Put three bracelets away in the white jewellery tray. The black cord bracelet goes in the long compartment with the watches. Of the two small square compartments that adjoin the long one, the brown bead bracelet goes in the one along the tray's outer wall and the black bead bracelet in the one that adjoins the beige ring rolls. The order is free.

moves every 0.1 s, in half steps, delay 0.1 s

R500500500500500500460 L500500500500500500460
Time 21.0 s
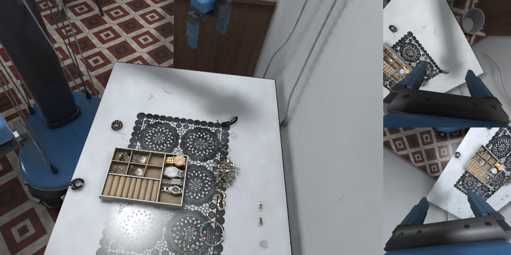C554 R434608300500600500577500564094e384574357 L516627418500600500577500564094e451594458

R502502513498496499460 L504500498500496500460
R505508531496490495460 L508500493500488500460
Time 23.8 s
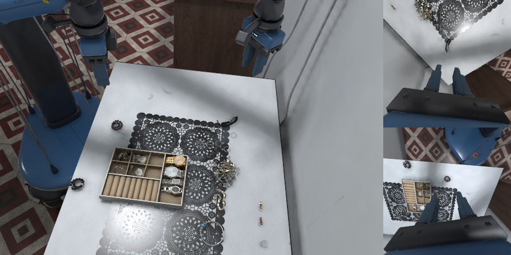C554 R451633383500600500483500599044e375593398 L545632396500600500440500580030e478575439

hold
R500502500 L499504502
R500512500e500512500 L499512502e497514501
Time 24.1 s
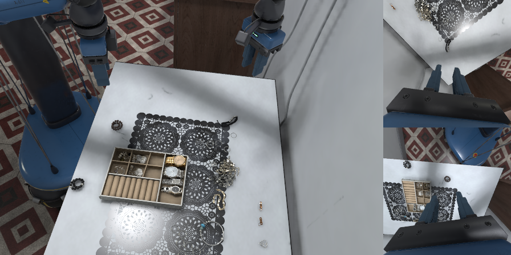C554 R451633383500600500483500599044e375593398 L545633396500600500440500580030e478575439

R500524500e500526500 L499524502e500528500
R500534500e500536500 L500534500e500538500
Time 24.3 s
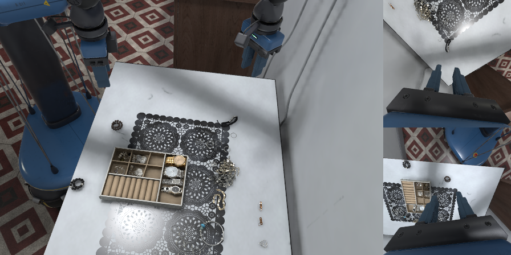C554 R451635383500600500483500599044e375594398 L545635396500600500440500580030e478576439

R500542500e500540500 L501544498e500540500
R500552500e497542501 L500552500e500542500
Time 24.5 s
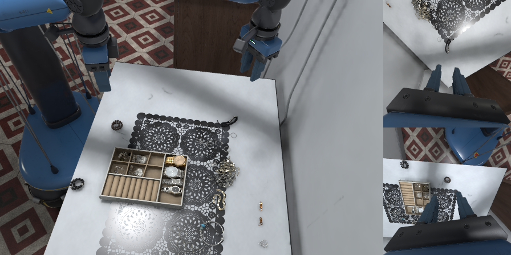C554 R451639383500600500483500599044e375598398 L545639396500600500440500580030e478580439

R500548500e497542501 L500546500e500542500
R499544502e500542500 L500542500e500542500
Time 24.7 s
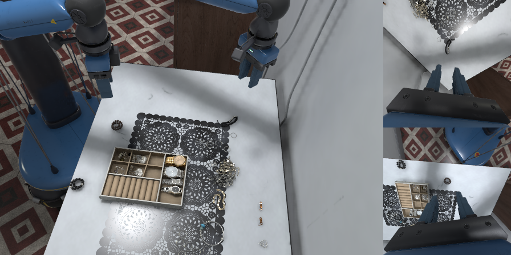C554 R451645383500600500483500599044e374602398 L545645396500600500440500580030e478584439

R499540502e500542500 L500540500e500542500
R498540499e500542500 L497540501e497542501
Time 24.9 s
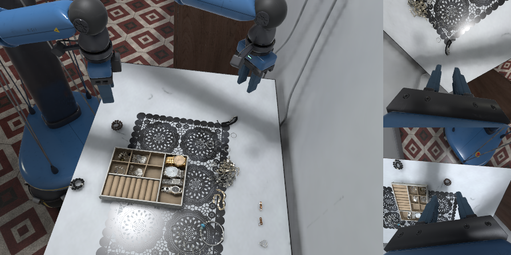C554 R451650383500600500483500599044e374607398 L545650396500600500440500580030e478589439

R500540500e500540500 L500540500e497542501
R500540500e500540500 L500540500e500542500
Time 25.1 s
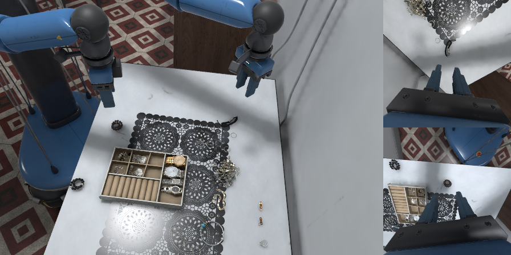C554 R451654383500600500483500599044e374612398 L545654396500600500440500580030e478594439

R500540500e500540500 L500538500e500542500
R500538500e500540500 L500538500e500542500
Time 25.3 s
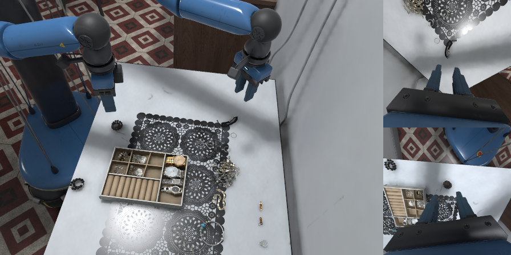C554 R451658383500600500483500599044e374616398 L545658396500600500440500580030e478598439

R499538502e500540500 L500540500e500542500
R500540500e500540500 L500540500e500542500
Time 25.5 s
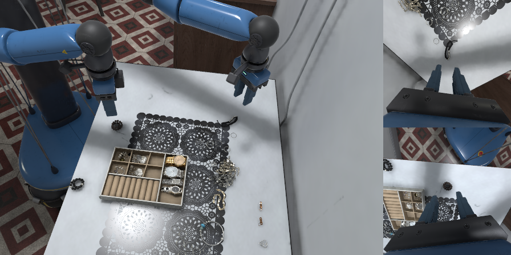C554 R451664383500600500483500599044e374621398 L545664396500600500440500580030e478603439

R500542500e500540500 L500540500e500542500
R500540500e500540500 L500540500e500542500
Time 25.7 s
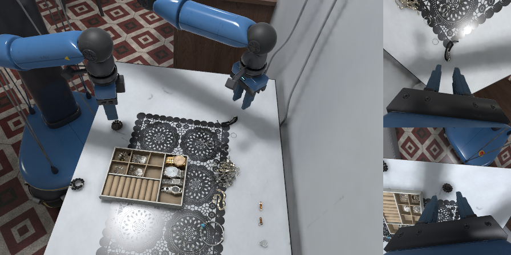C554 R451668383500600500483500599044e374626398 L545668396500600500440500580030e478608439

R500534500e500540500 L500534500e499542502
R500524500e503536499 L499524502e499538502
